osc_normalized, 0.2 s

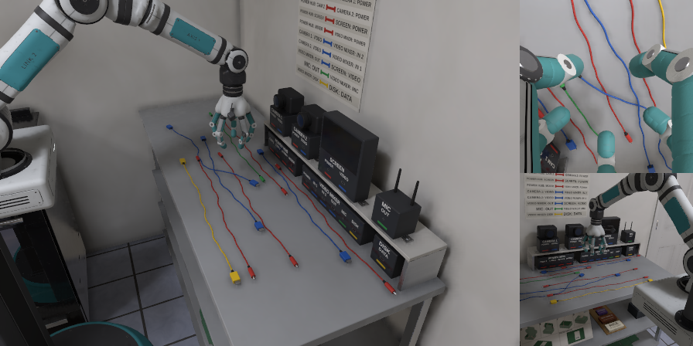R 671 80 209, -4 -1 -100, -24 97 0, 72, tips 0 -44 147, 42 -13 147, 26 35 146, -26 35 146, -42 -13 147. Base. Camera 324 -932 755, 34 78 -53, 92 -40 0

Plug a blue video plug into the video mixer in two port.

[0.154, 0.073, -0.213, 0.000, -0.014, 0.047, 0.09, 0.000, 0.000, 0.000, 0.000, 0.000, 0.000, 0.000, 0.000, 0.000, 0.000, 0.000, 0.000, 0.000, 0.000, 0.000, 0.000, 0.000, 0.000]
